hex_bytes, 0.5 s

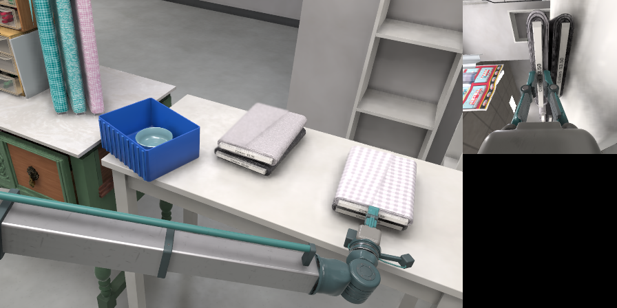R 397 712 793, 38 1 92, 0 100 -1, 11. Base. Camera 776, 3 57 82, 100 -6 0

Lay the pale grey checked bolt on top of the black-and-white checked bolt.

80585B8C18107FE7FDFFF800800800
